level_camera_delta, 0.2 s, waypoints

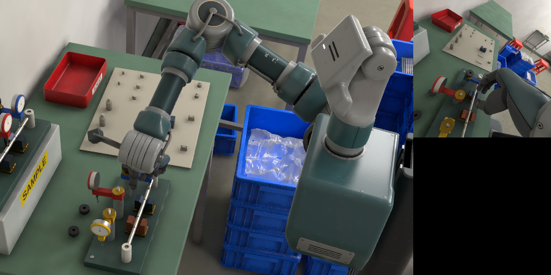R -58 1027 986, -14 99 3, 29 2 96, 18, tips 15 31 125, 24 63 125, 7 64 126, -10 41 65, -22 39 59. Base. Camera 1183, 6 67 74, 100 -10 0

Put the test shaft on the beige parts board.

R511515499493544505501t500500500i500501500m500499500r500500501l500500500 B500500500
